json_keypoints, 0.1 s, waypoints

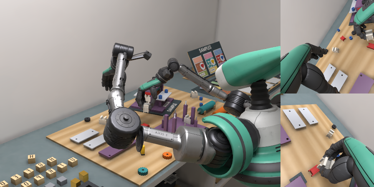R 624 81 931, -11 13 -99, 71 70 1, 18, tips 16 30 124, 21 62 125, 4 63 125, -12 59 122, -28 59 109. L 578 260 1050, -1 0 -100, -97 26 1, 96, tips 15 12 123, 21 -106 124, 4 -106 125, -13 -107 122, -28 -104 102. Base. Camera -527 974 1566, 75 -56 -37, -59 -81 2
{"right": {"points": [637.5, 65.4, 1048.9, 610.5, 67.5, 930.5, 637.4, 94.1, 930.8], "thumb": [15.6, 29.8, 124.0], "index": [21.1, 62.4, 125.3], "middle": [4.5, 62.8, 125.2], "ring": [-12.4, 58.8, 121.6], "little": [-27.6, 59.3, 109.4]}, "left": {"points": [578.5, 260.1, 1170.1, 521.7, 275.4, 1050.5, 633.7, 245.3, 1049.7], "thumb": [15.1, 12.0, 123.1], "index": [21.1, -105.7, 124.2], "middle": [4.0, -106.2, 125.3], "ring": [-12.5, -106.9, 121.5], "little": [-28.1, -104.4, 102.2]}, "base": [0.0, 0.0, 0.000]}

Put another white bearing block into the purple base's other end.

{"right": {"points": [617.0, 58.9, 1063.5, 592.7, 60.5, 945.4, 605.1, 80.7, 945.5], "thumb": [17.4, 49.1, 117.7], "index": [20.3, 50.7, 121.3], "middle": [3.9, 56.8, 122.2], "ring": [-12.1, 57.8, 121.2], "little": [-27.6, 59.3, 109.5]}, "left": {"points": [577.7, 259.0, 1169.6, 520.9, 274.3, 1050.0, 633.2, 245.0, 1049.2]}, "base": [-0.1, 0.4, 0.000]}
